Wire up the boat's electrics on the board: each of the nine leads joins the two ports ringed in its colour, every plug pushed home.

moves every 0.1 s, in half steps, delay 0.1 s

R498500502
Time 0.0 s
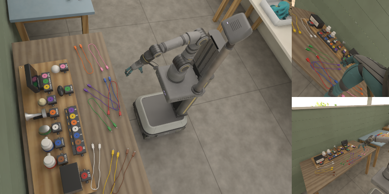C560 R535819461500600500405500469081t513490603i518589604m503590605e629770508

Rm500499500
Ri498500500m500484499
Ri496500500m500463488
Ri496500500m501452468
Ri497500500m502462462
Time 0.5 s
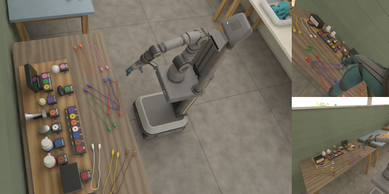C560 R535819461500600500405500469074t513490603i515589604m503564600e629770508

Rm502482471
hold
Rm500498494
Rm500500496
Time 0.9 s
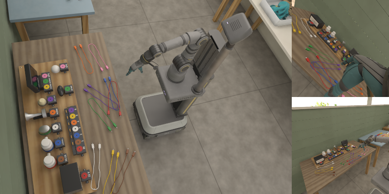C560 R535819461500600500405500469061t513490603i513589604m505537566e629770508

R498494500
R498480500e500482500
R500462500e500464500
R500448502e500450500
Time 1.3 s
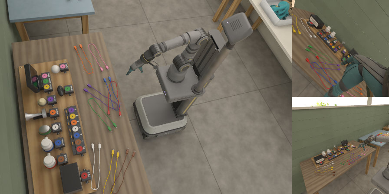C560 R535817461500600500405500469061t513489603i513589604m505537563e629769508

R500444502e500450500
R498446502e500452500
R498454502e500452500
R498468502e500456500
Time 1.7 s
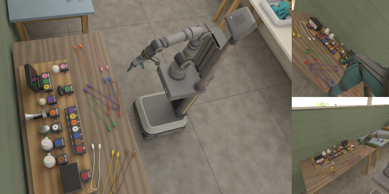C560 R535807461500600500405500469061t513489603i513589604m505537563e629760508

hold
R498498500
hold
hold
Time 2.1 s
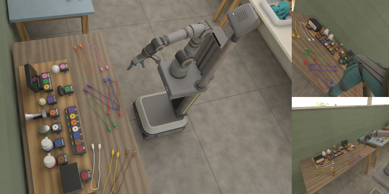C560 R535804461500600500405500469061t513489603i513589604m505537563e629754508

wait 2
R497502504502498498500
R498510512511494498500
R496522522523486497500
R495534536536478495500
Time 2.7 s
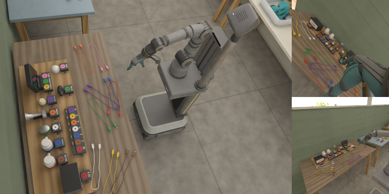C560 R535806463501600507406503465061t513489603i513589604m505537563e628754508

R494544550549468492500e479498481
R493552564560458486500e474498476
R494558576570448478500e464498474
R494558589576440471500e457498479
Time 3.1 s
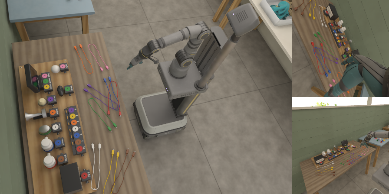C560 R534815475502591542419526448061t513489603i513589604m505537563e623754504

R495556601580432461500e451500482
R496552607580424451500
R495548611578418441500
R495540611574414430500
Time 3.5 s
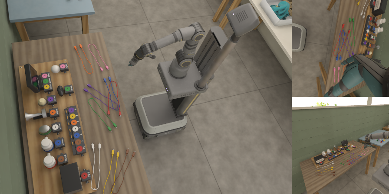C560 R534824496494559581461573444061t513489603i513589604m505537563e613754501

R495534611568414420500e432510502
R495530605559414412500e432514512
R494528599550416406500e434516523
R491528590541418402500e437520526
